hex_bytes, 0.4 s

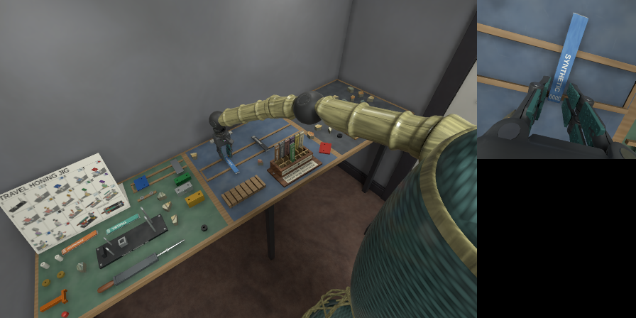R -176 913 955, 1 100 -3, -87 0 -49, 33. Base. Camera 954, -8 71 70, 99 11 0

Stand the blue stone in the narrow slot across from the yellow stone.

7ED80686A800800800B48800800800
